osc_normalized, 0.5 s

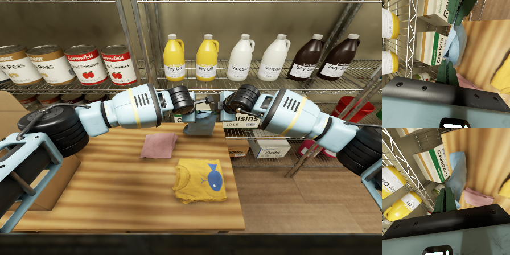R 628 -111 1032, 63 26 -73, -75 1 -66, 3. L 626 -13 1028, 64 -23 -74, -75 0 -66, 2. Base. Head 0 44. Camera 105 0 1439, 72 0 -69, 0 -100 0

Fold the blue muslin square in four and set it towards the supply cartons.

[-0.223, -0.001, -0.190, 0.001, 0.190, -0.003, 1.00, -0.224, 0.000, -0.188, -0.002, 0.184, 0.002, 1.00, 0.000, 0.000, 0.000, 0.000, 0.000]
